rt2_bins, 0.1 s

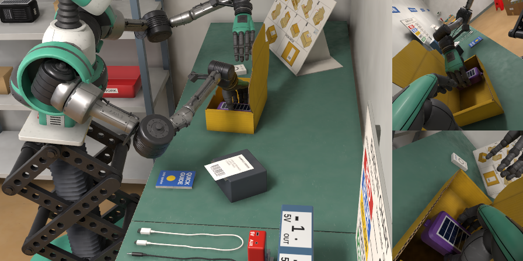R 529 98 44, 12 -2 -99, 26 97 1, 53, tips 15 13 124, 21 80 125, 4 81 125, -12 81 122, -27 77 109. L 552 291 153, -2 -20 -98, 6 98 -20, 96, tips 15 12 123, 21 -106 124, 4 -106 125, -13 -107 121, -28 -101 104. Base. Camera 525 -1534 982, -7 85 -53, 100 3 -8

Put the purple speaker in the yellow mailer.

0 128 128 126 128 128 128 154 128 128 128 128 128 128 128 128 128 128 128 128 128 128 128 128 128 128 128 128 128 0 128 128 128 128 128 128 128 128 128 128 128 128 128 128 128 128 128 128
